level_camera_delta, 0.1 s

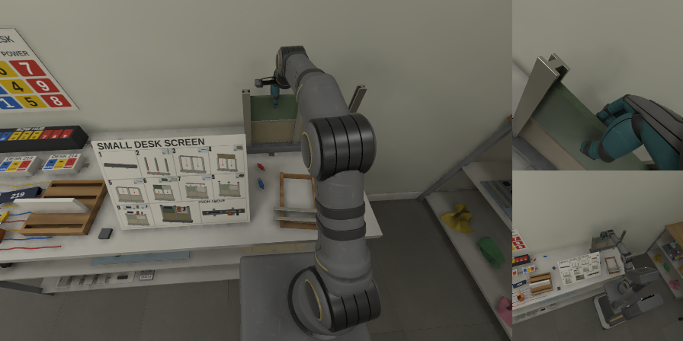R 64 457 626, -3 100 -2, -4 2 100, 23, tips 13 22 105, 18 57 106, 3 57 105. Base. Camera 694, 0 81 59, 100 0 0

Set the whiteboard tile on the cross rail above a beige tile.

R500459499500500500501t500500500i500499500m500500500 B500500500
